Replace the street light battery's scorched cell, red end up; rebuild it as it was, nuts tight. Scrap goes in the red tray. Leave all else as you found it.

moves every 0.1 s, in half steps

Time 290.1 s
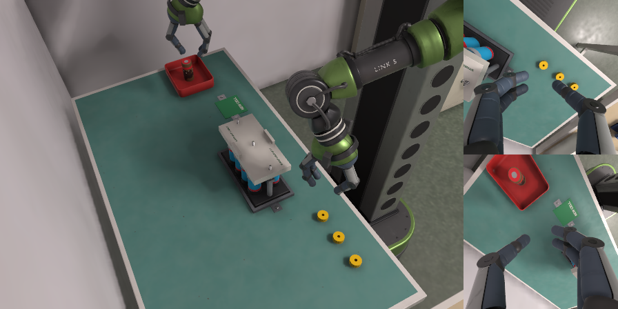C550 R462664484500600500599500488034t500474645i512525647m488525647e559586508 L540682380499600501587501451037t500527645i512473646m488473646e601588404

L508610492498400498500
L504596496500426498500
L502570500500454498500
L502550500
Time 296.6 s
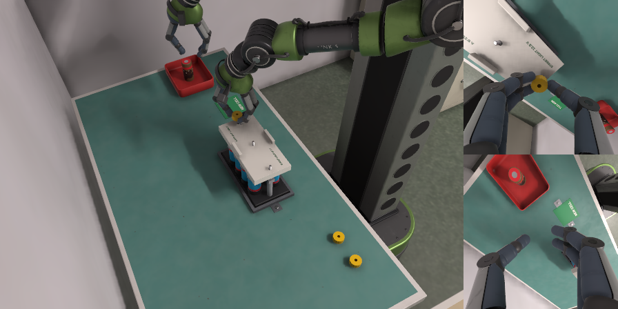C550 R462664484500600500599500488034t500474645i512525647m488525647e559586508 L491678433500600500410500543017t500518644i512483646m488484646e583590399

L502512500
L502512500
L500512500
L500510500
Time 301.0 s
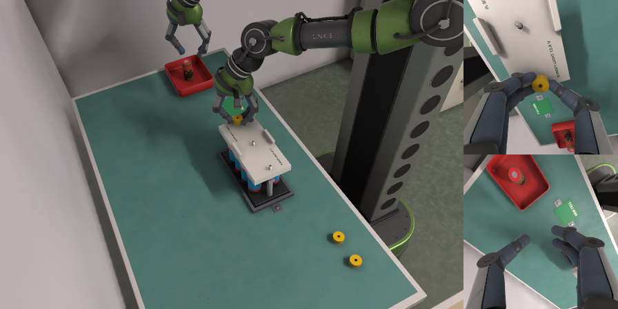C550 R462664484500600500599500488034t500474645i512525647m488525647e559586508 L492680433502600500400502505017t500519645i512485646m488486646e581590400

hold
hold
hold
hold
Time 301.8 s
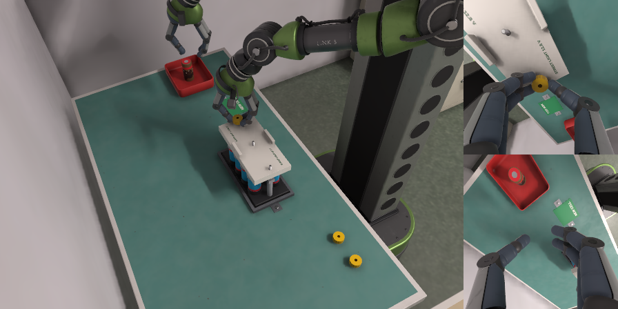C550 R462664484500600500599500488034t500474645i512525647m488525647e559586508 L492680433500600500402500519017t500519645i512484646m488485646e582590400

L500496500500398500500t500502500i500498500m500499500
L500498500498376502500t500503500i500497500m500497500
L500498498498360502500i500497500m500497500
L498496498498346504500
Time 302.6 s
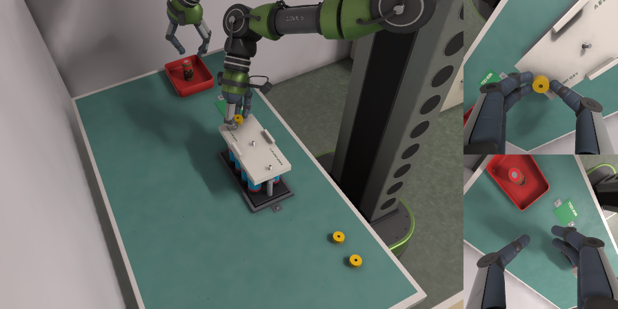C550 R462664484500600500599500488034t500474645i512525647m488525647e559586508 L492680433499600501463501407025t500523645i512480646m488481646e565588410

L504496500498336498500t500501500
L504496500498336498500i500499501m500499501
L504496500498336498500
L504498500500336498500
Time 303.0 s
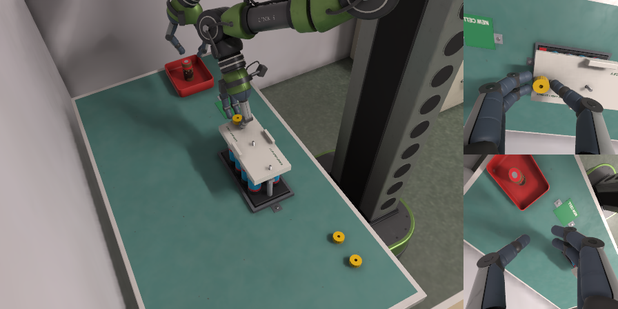C550 R462664484500600500599500488034t500474645i512525647m488525647e559586508 L492680433499600500547501412028t500523645i512478646m488478646e552584414

L504498500500338498500
L504498500500338498500
L504498500500338498500
L502498500502336498500
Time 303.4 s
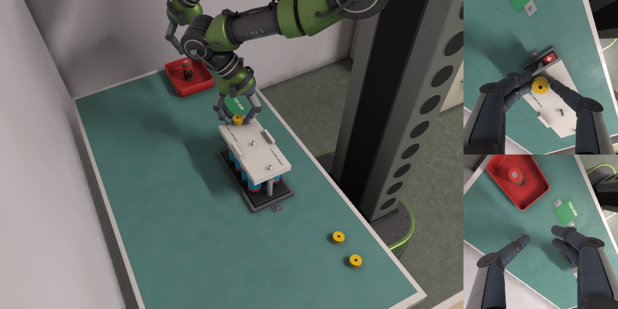C550 R462664484500600500599500488034t500474645i512525647m488525647e559586508 L492680433499600500598501479028t500524645i512478647m488478647e547583411

L502498500502336498500
L504498500502336498500
L504498502502336500500
L502498502502336500500
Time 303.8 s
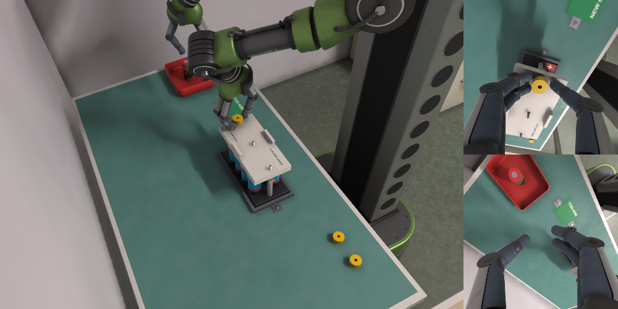C550 R462664484500600500599500488034t500474645i512525647m488525647e559586508 L492680433500600499572501570028t500524645i512478647m488478647e556586406

L502498502502336500500
L502498500502336500500
L502498500502338502500
L502498500500346502500
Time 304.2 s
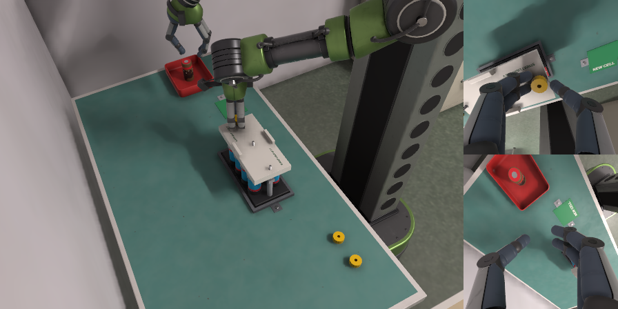C550 R462664484500600500599500488034t500474645i512525647m488525647e559586508 L492680433501600499503501600028t500524645i512478647m488478647e570589402

L500496500500358502500
L500496500500372504500
L500498502500384504500
L500498502502398504500
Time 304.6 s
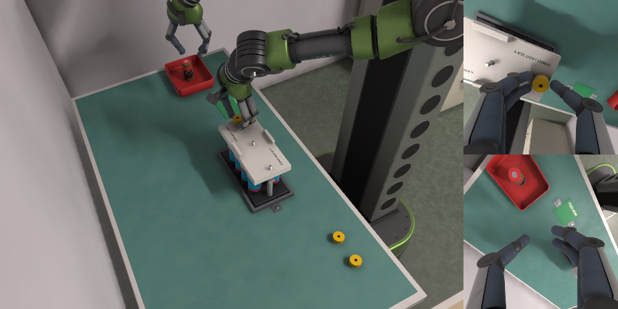C550 R462664484500600500599500488034t500474645i512525647m488525647e559586508 L492680433502600499428502569028t500524645i512478647m488478647e580590400

L498498504502426504500
hold
hold
hold
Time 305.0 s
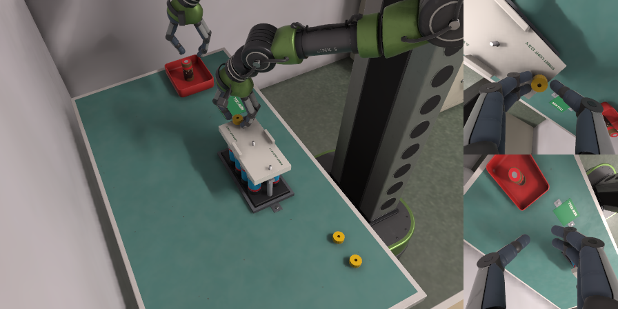C550 R462664484500600500599500488034t500474645i512525647m488525647e559586508 L492680433500600500410500543028t500524645i512478647m488478647e582590400

hold
hold
L502498500500502500500t500497501i500504500m500504500
L502498500500504500500t500496501i500506500m500506500
L502498500500508500500t500495500
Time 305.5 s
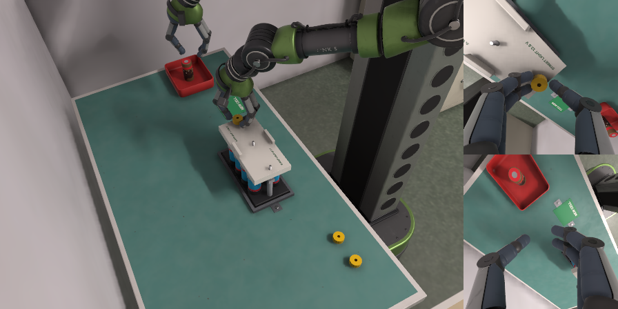C550 R462664484500600500599500488034t500474645i512525647m488525647e559586508 L492680433500600500410500544024t500522646i512481647m488481647e582590400

L502500500500516500500t500494500i500501500m500505500
L502500500500536500500t500497499i500503499m500502499
L502500500500558500500t500495498i500506498m500504498
L502500500500586500500t500493497i500508497m500505498
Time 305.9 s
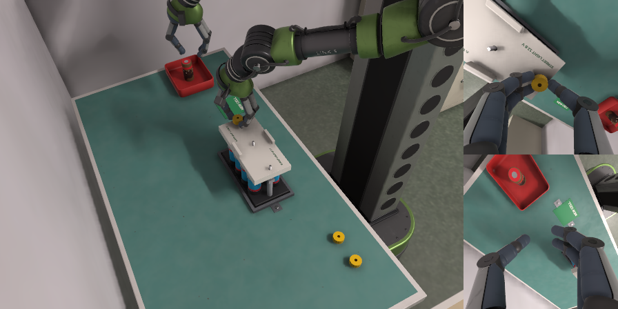C550 R462664484500600500599500488034t500474645i512525647m488525647e559586508 L492680433501600499418501557019t500519646i512482647m488484646e582590400

L502498502502608500500
L502498502502628500500i500506498m500503499
L502498502502644502500t500492497i500506498m500504499
L502498502504654502500t500493497i500505498m500503499
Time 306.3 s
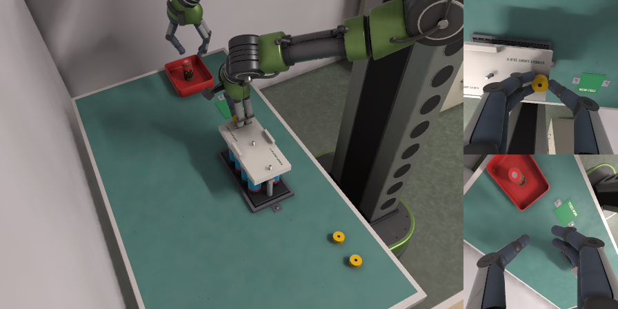C550 R462664484500600500599500488034t500474645i512525647m488525647e559586508 L492680433501600498465502594017t500518645i512483647m488485646e575590401

L502498502504660500500i500506498
L502498502502662500500t500493497i500507497m500504498
L502496500502662498500t500492497i500509497m500505498
L502496500500662498500t500491497m500506498
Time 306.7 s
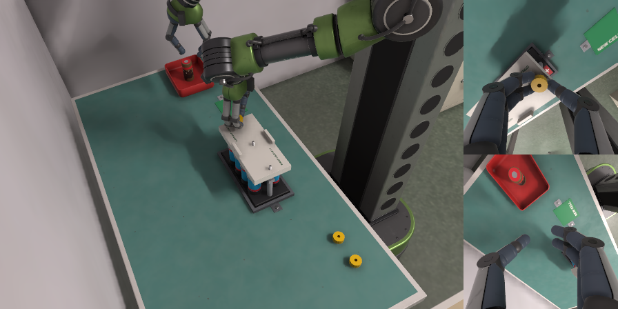C550 R462664484500600500599500488034t500474645i512525647m488525647e559586508 L492680433499600499548501588017t500518644i512482646m488484646e562588404

L502496500500662498500
L502496500500662498500
L500496500500662498500
L500496500498664498500
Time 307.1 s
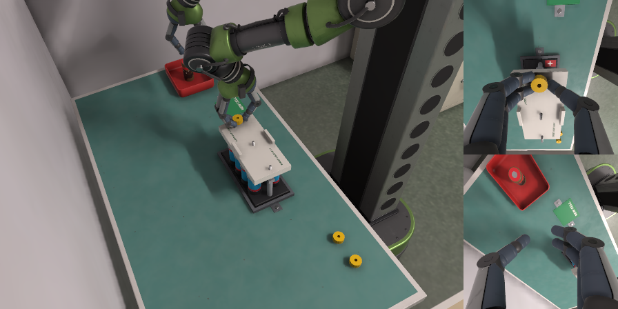C550 R462664484500600500599500488034t500474645i512525647m488525647e559586508 L493680433499600501598501521017t500517645i512483646m488484646e550584409

L500496500498664498500
L500496500498664500500
L500496500498662500500
L500498502498664500500
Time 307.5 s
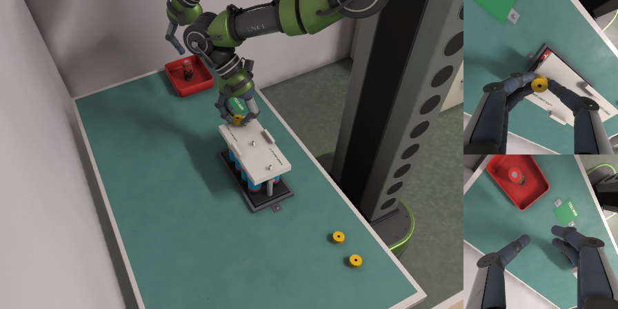C550 R462664484500600500599500488034t500474645i512525647m488525647e559586508 L492680432500600502580501440017t500518645i512483646m488484646e549583413

L500498502496664502500
L500498502498664502500
L500498502498664502500
L500498502498664502500
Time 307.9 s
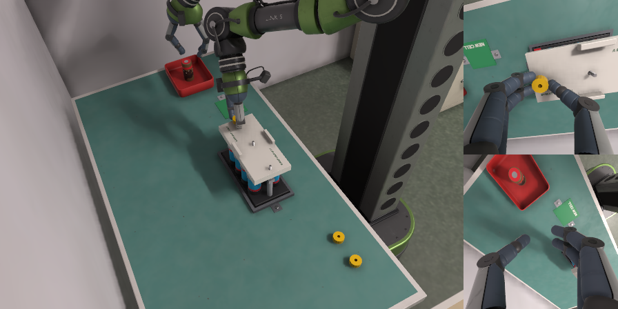C550 R462664484500600500599500488034t500474645i512525647m488525647e559586508 L492680432501600501507501400017t500519645i512484646m488485646e558586412

L500498502498666504500i500506498
L500496502500664504500
L500496502500662504500
L502498502500654504500
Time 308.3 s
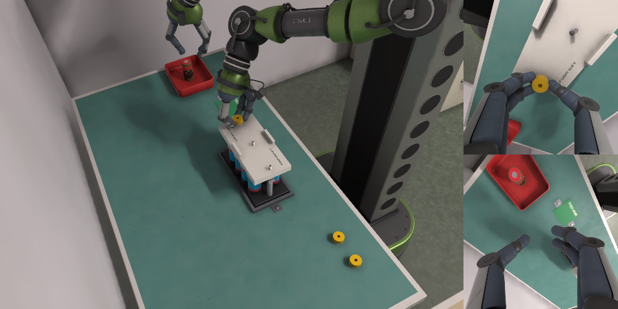C550 R462664484500600500599500488034t500474645i512525647m488525647e559586508 L492680433502600501437502423017t500519645i512484646m488485646e572589406

L502498502500646504500
L502498502502632506500
L502498502502620506500
L500496502502598506500
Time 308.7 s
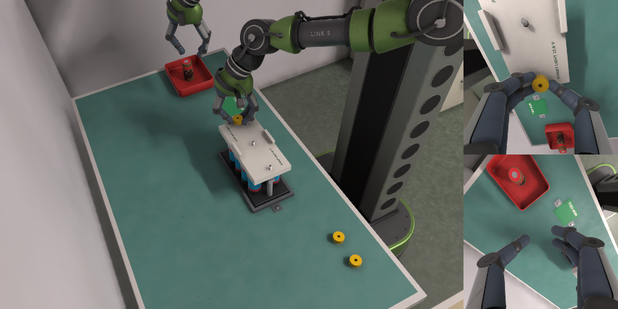C550 R462664484500600500599500488034t500474645i512525647m488525647e559586508 L492680433503600500400503496017t500519645i512484646m488486646e580590401

L500496500502564506500
hold
L500496500502514504500
hold
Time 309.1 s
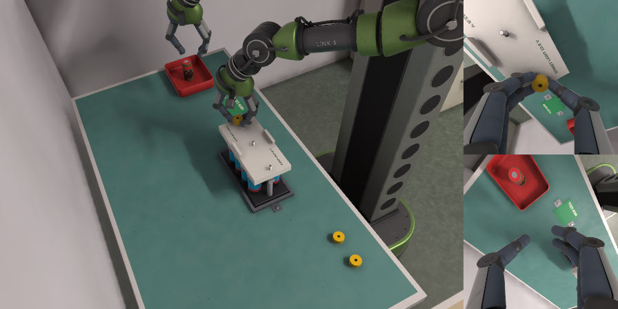C550 R462664484500600500599500488034t500474645i512525647m488525647e559586508 L492680433501600500403501523017t500519645i512484646m488485646e582590400

Lt500491497i500506498m500503499
L500498500t500493498i500504499m500502499
hold
L500498500500492500500t500496499i500503499m500502499
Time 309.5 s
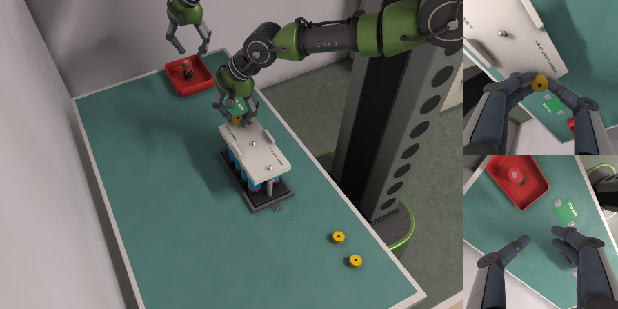C550 R462664484500600500599500488034t500474645i512525647m488525647e559586508 L492680433500600500403500524017t500518645i512483647m488484646e582590400

L502498500500470500500t500499500i500501500m500501500
L502498500500442500500t500501500i500499500m500499500
L502498500500414500500t500503500i500498500m500498500
L502498498500392500500t500503500i500497500m500497500
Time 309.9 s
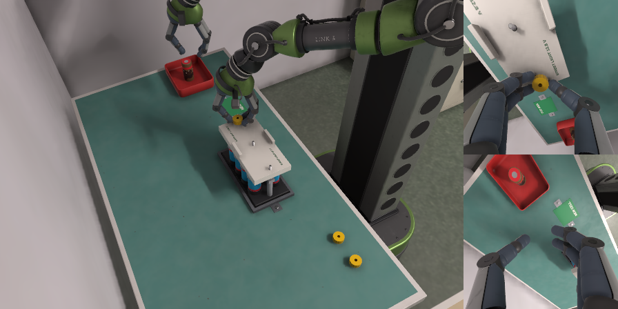C550 R462664484500600500599500488034t500474645i512525647m488525647e559586508 L492680433501600500400501501021t500520645i512482647m488483646e581590400

L500498498498372502500
L500498498498354502500
L498498500498344504500t500501500
L498496500498338504500
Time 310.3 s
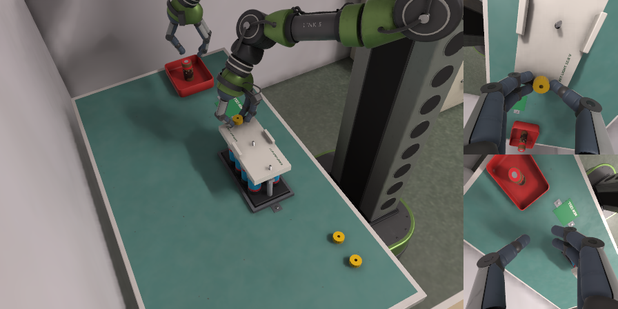C550 R462664484500600500599500488034t500474645i512525647m488525647e559586508 L492680433501600501418502443025t500523646i512479647m488481646e573590405

L500496500498336502500t500500499i500499500m500498500
L502496500498336500500t500500499
L504498500498336498500t500500501i500499500m500498500
L504498500498336498500t500500501m500498500
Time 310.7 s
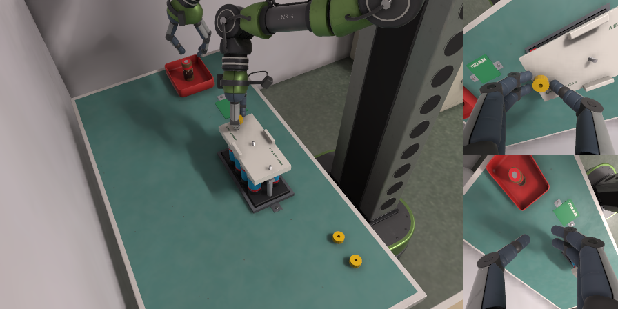C550 R462664484500600500599500488034t500474645i512525647m488525647e559586508 L492680433499600501490501400027t500523645i512479647m488479646e560587412

L504498500500336498500
L504496500500336498500
L506496500500336498500
L504496500500336498500
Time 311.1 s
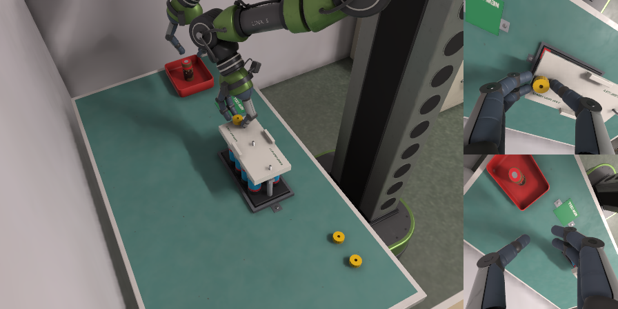C550 R462664484500600500599500488034t500474645i512525647m488525647e559586508 L492680433499600500577501437028t500523646i512478647m488478646e549583414

L504498500500336498500
L504498500502336498500
L504498500502338498500
L504498500502338498500
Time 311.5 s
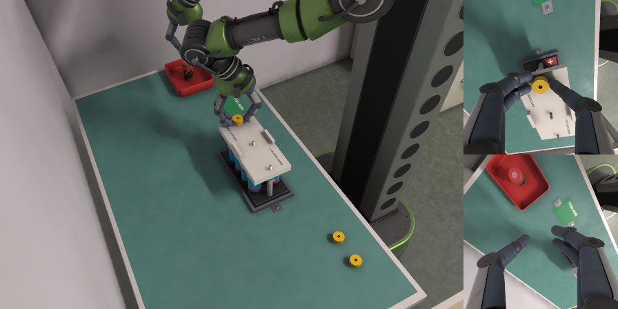C550 R462664484500600500599500488034t500474645i512525647m488525647e559586508 L492680433499600499600501508028t500523646i512478647m488478646e549584409

L502498500502336500500
L502498500502336500500
L502498502502336500500
L502498502502336500500
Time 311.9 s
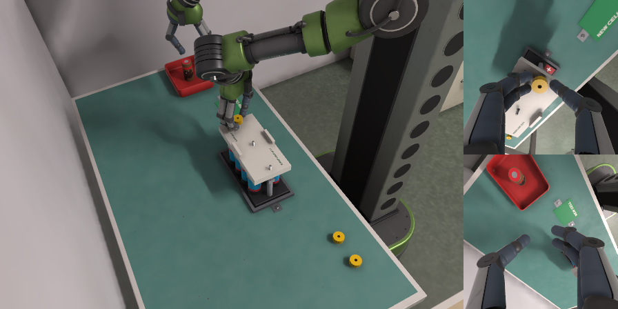C550 R462664484500600500599500488034t500474645i512525647m488525647e559586508 L492680433499600499549501587028t500523646i512478647m488478646e560588404

L502498502502336500500
L502498500502338502500
L502498500502348502500
L500498500500358504500
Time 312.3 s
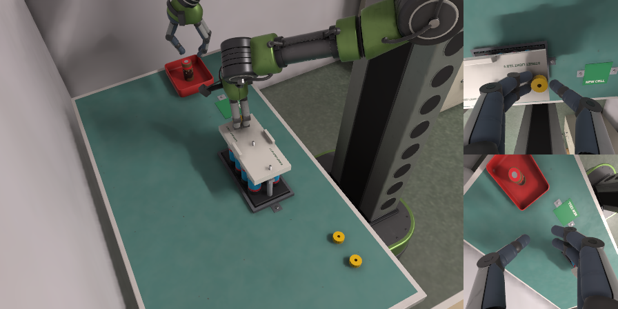C550 R462664484500600500599500488034t500474645i512525647m488525647e559586508 L492680433501600499466502594028t500523646i512478647m488478646e575590401

L500498500500374504500
L500498502500388504500
L498498504502408504500
L498498504502440504500
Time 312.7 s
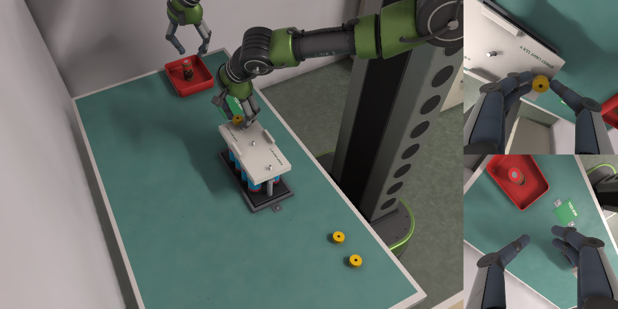C550 R462664484500600500599500488034t500474645i512525647m488525647e559586508 L492680433501600499417502555028t500523646i512478647m488478646e582590400

L498498504502468504500
L500498502
hold
hold
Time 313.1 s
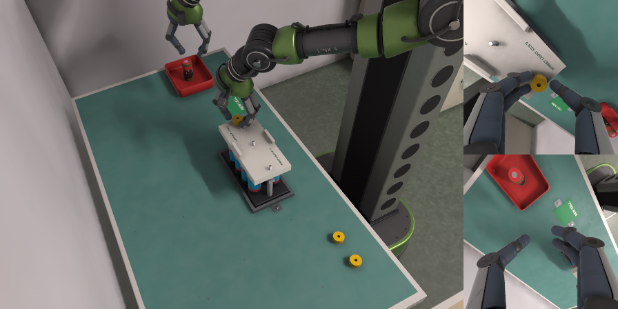C550 R462664484500600500599500488034t500474645i512525647m488525647e559586508 L491680433500600500410500543028t500523646i512478647m488478646e582590400

hold
Lt500494500i500506500m500505500
L502498500500504500500
L502498500500508500500t500494500i500506500
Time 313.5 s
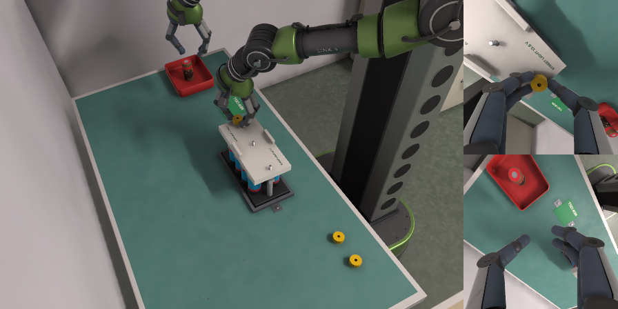C550 R462664484500600500599500488034t500474645i512525647m488525647e559586508 L492680433500600500410500544020t500518646i512481647m488481647e582590400

L502498500500516500500i500501499m500505500
L502500500500536498500t500497499i500504499m500501500
L502500500500558498500t500493497i500507498m500504499
L502500500500586498500t500491496i500508497m500504498
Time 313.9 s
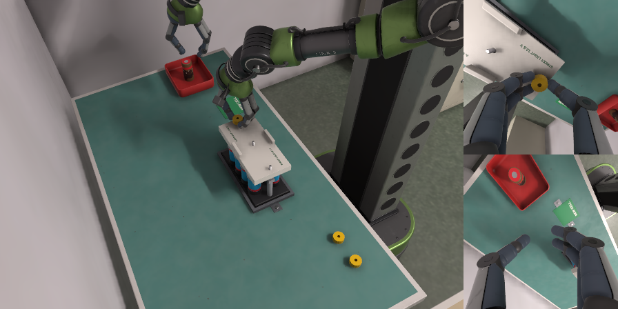C550 R462664484500600500599500488034t500474645i512525647m488525647e559586508 L492680433501600499417501556018t500518646i512482647m488483647e582590400

L504500502502608500500
L504498502502628502500t500490496i500507497m500505498
L504498502504644502500t500489496i500508498
L502498502504654500500m500505498
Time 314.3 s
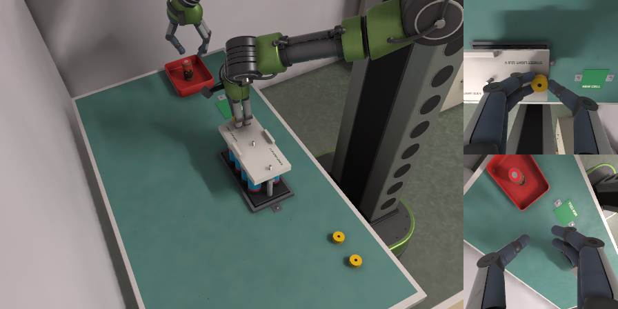C550 R462664484500600500599500488034t500474645i512525647m488525647e559586508 L492680433500600499475501597017t500517645i512483647m488484646e576590401

L502498500504660500500t500489496i500509497
L502498500502662498500t500491496i500508497
L502498500502662498500t500490496i500509497m500506498
L502498500500662498500
